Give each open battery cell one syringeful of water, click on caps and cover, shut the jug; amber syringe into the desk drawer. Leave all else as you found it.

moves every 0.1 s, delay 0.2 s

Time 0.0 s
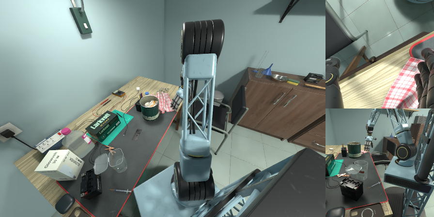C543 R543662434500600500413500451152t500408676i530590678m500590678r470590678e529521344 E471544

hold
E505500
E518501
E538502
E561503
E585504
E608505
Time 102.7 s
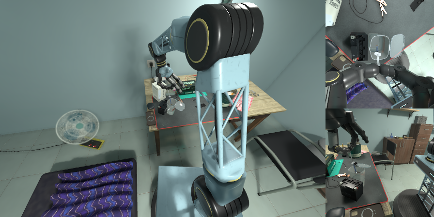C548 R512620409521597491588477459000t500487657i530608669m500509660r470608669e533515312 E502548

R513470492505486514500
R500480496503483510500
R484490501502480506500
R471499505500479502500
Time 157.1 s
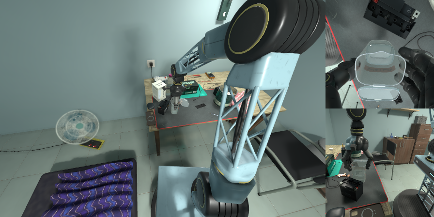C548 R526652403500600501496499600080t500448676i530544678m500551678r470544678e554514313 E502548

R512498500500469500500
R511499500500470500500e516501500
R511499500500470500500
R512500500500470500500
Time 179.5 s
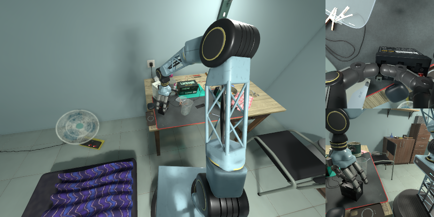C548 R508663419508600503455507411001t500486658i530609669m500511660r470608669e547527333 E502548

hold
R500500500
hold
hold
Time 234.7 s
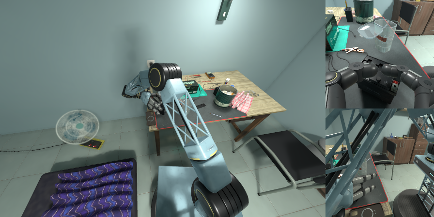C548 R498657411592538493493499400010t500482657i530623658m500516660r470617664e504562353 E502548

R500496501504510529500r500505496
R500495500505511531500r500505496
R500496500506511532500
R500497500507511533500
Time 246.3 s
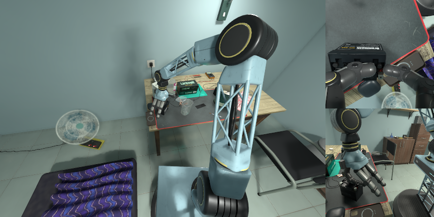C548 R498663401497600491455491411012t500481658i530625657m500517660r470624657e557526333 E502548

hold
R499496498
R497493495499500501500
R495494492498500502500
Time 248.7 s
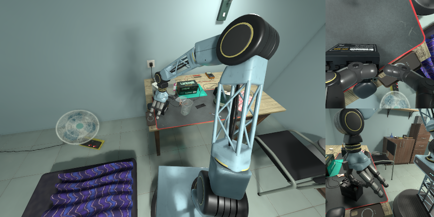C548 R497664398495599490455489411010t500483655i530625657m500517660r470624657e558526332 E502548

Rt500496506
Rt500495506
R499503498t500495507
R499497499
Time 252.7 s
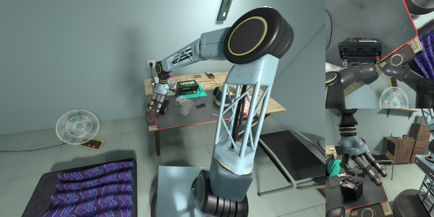C548 R499645405494599489455488412011t500481659i530625657m500516660r470624657e561522327 E502548

R522459548500508499500
R526463550500511499500
R531468549501515499500
R536471548501518499500
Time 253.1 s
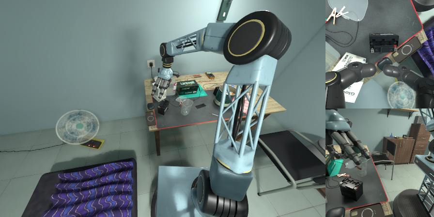C548 R507627423493599490446488417011t500482658i530625657m500516660r470624657e562526331 E502548

R542475543501521498500
R549480540501523498500
R554487532501525498500
R560493524502527498500
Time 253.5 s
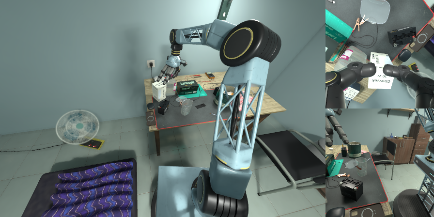C548 R523617441492599493425489435011t500482658i530625657m500516660r470624657e564531337 E502548

R563501514502528497500
R564508504501528497500
R562517494501526498500
R560524486501524498500
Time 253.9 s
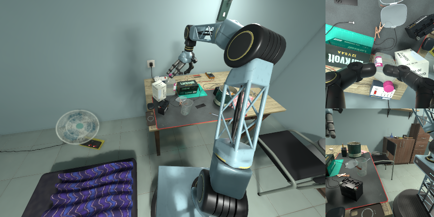C548 R548617448493600497406493468011t500482658i530625657m500516660r470624657e570531337 E502548

R556530480500521498500
R550535477500519498500
R545540475500517499500
R540544473500515499500
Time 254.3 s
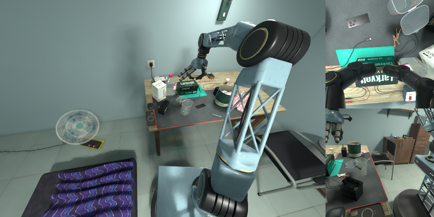C548 R571629441495600499400495499011t500482658i530625657m500516660r470624657e577528330 E502548

R535550475500513499500
R529554477500511498500
R524556480500509499500
R519558483500506499500
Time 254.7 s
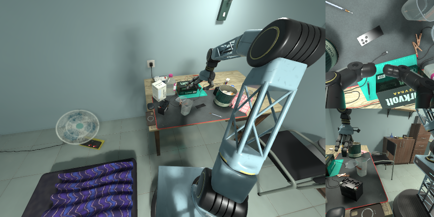C548 R585648431496600500402496518011t500482658i530625657m500516660r470624657e581527328 E502548

R514556487
R508549491
R505540494
R503529496
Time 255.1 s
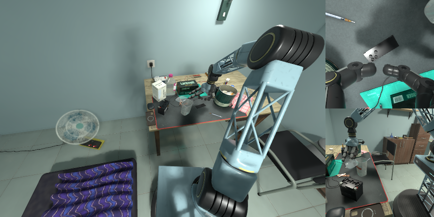C548 R592671425497600499403497524011t500482658i530625657m500516660r470624657e586532333 E502548

R502518497
hold
R500502500500501500500
hold
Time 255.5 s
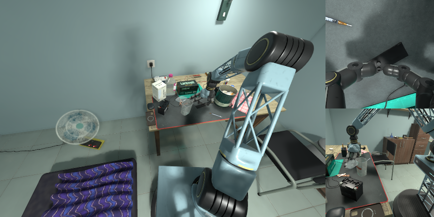C548 R592679424497600500403497524011t500482658i530625657m500516660r470624657e587535336 E502548

hold
R501503500
R501507500
R501510501
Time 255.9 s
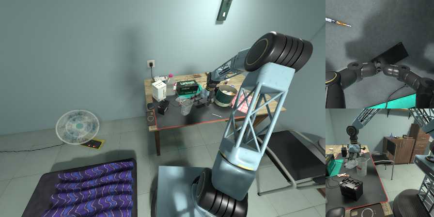C548 R592680424497600500403497524011t500482658i530625657m500516660r470624657e587536336 E502548

R500509501
R500505500
hold
hold
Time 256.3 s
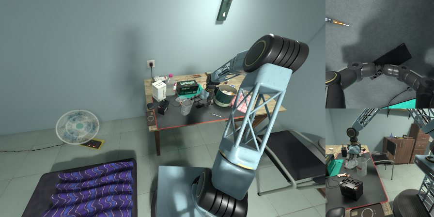C548 R593683424497600499403497524011t500482658i530625657m500516660r470624657e588537338 E502548

hold
Rt500502499m500499500
Rt500505499m500496500
Rt500505500
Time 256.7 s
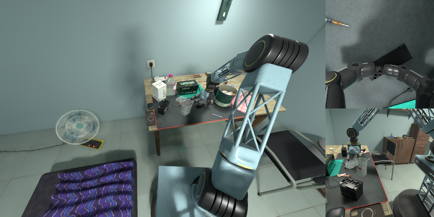C548 R593683424497600500403497524011t500482658i530625657m500516660r470624657e588537338 E502548

Rt500504500m500496500
Rt500504500m500496500
Rt500504500m500496500
Rt500500499m500499499
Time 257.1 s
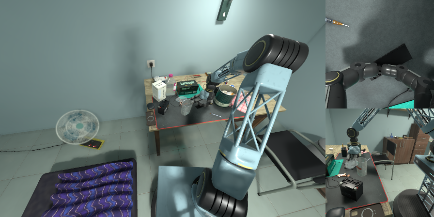C548 R593683424497600500403497524002t500487658i530625657m500512660r470624657e588537338 E502548

R500499500t500501498i500496504m500496497r500496504
R500498500i500493506r500493506
R500496500i500493506m500496498r500493506
R500496500t500502499i500494504r500495504
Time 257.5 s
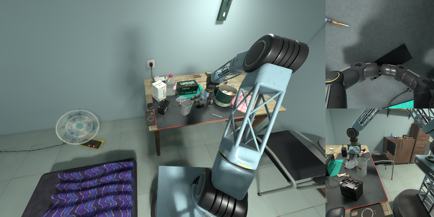C548 R593683424497600500403497524002t500486658i530621660m500511660r470621660e588537337 E502548

R500497500i500495504r500495504
Ri500495504
Ri500494504r500497502
Ri500498502
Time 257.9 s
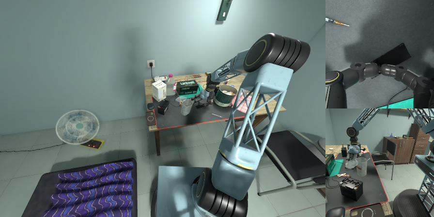C548 R593682424497600500403497524001t500486658i530615665m500511660r470615665e588537337 E502548

hold
R500493501i500499500r500497502
R499481502i500501499
R497466503i500501499r500497502
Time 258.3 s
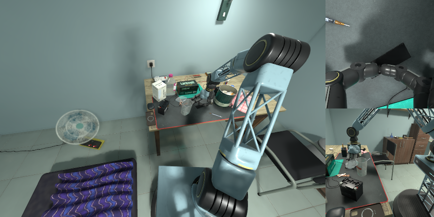C548 R593681424497600500403497524001t500486658i530612668m500511660r470612667e588536337 E502548

R496454504t500503499i500497501r500498501
R492445507
R487439510i500497502r500498501
R480438516499498500500
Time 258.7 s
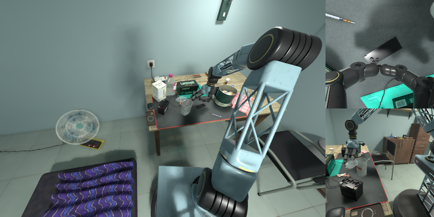C548 R591664426497600500403497524001t500486658i530608669m500511660r470609669e584530330 E502548

R473442520499496500500
R464449524497492500500
R456456526496486501500
R447468525494480500500
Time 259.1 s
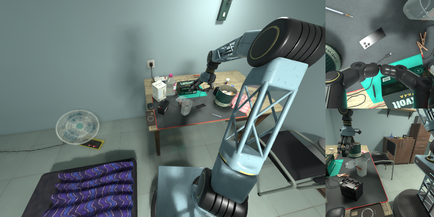C548 R581640433497600499402497519001t500486658i530608669m500511660r470608669e578526328 E502548

R440480522493475500500
R434493516493472499500
R432504509492470498500
R432513499492468497500
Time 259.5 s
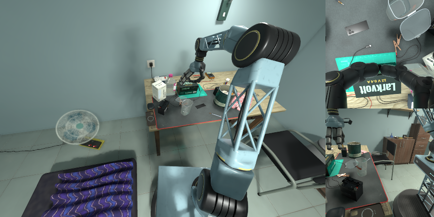C548 R558630442499599489401497487001t500486658i530608669m500511660r470608669e571532337 E502548

R433520492493468497500
R438525483494469496500
R442528476494470495500
R445532470494472495500
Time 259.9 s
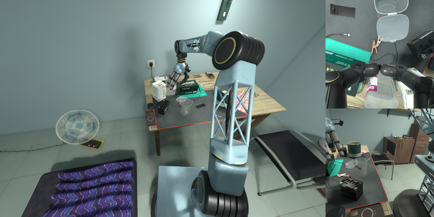C548 R532637439510598481416498445001t500486658i530608669m500511660r470608669e560538346 E502548

R450532466495473495500
R458530465496476496500
R465527467497480496500
R475522473498486497500
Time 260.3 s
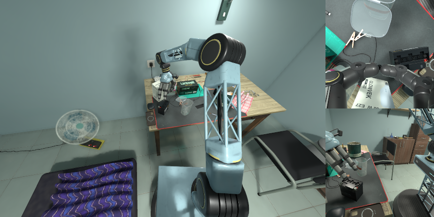C548 R512650426525595481443498418001t500486658i530608670m500511660r470608669e549539347 E502548

R483518480499492499500
R491511487500497500500
R497505494
hold
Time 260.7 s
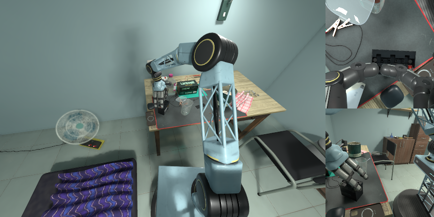C548 R504658417530594483455498411001t500486658i530608670m500511660r470608669e544539346 E502548

hold
hold
R502505499
R504509498
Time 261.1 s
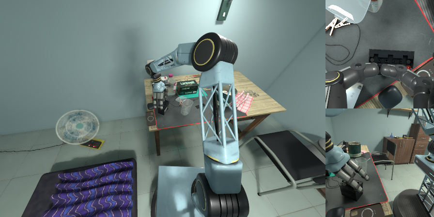C548 R504658417530594483455499411001t500486658i530608670m500511660r470608669e544538346 E502548

R505511497
R505509497
hold
hold
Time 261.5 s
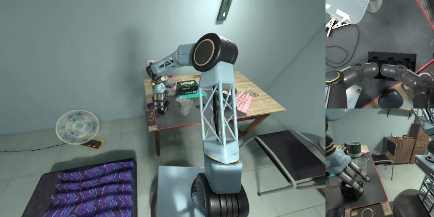C548 R505662416530594483455498411001t500486658i530608670m500511660r470608669e545539347 E502548

R500500500
hold
hold
hold
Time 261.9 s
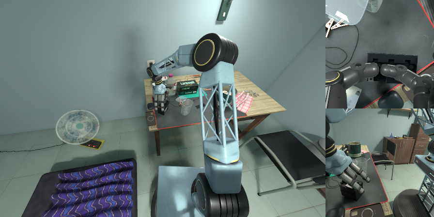C548 R505662416530594483455498411001t500486658i530608670m500511660r470608669e545539347 E502548

R500501500
R500503500
R499503500
R499503500
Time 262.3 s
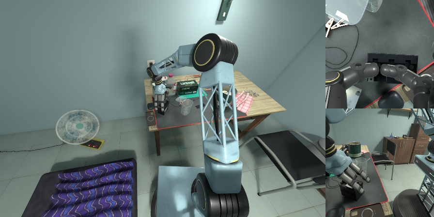C548 R505663416530594483455498411001t500486658i530608670m500511660r470608669e545539347 E502548

hold
R500500500
hold
hold
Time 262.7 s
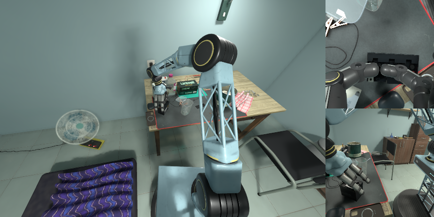C548 R505663416530594483455498411001t500487658i530608670m500511660r470608669e545540347 E502548

hold
hold
hold
R501500500
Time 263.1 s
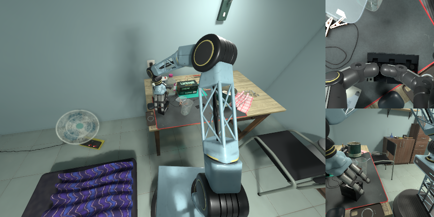C548 R505663416530594483455498411001t500487658i530608670m500511660r470608669e545540347 E502548

R502500500
R503500499
hold
R502500499502500505500
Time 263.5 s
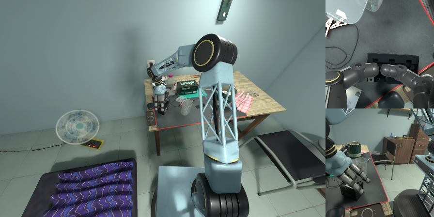C548 R506663416530594483455498411001t500487658i530608670m500511660r470608669e545539347 E502548

R502500499505500510500
R503500499506500512500
R503500499506500512500
R502501499506500513500
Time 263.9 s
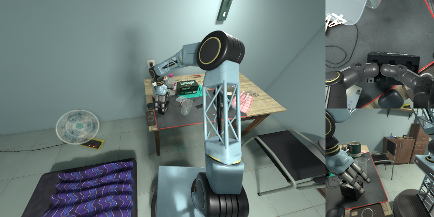C548 R506664416520597488455499411001t500487658i530608670m500511660r470608669e550536344 E502548

R502500499506500513500
R501500500504500508500
hold
R500500500500500501500
